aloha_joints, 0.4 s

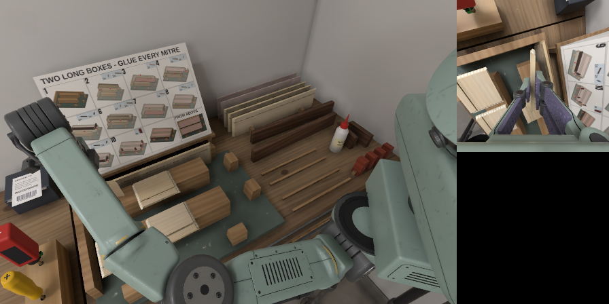R joints -43 108 71 68 75 99 -60, 841 26 194, 18 -18 -97, 46 -85 25, 6. Torso joints 598. Base. Camera 414 300 693, 19 -67 -71, -96 -27 -1
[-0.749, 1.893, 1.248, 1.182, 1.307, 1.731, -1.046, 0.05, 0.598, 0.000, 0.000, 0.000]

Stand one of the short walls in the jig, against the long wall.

[-0.576, 1.944, 1.315, 0.875, 1.387, 1.879, -0.228, 0.00, 0.599, 0.000, 0.000, 0.000]
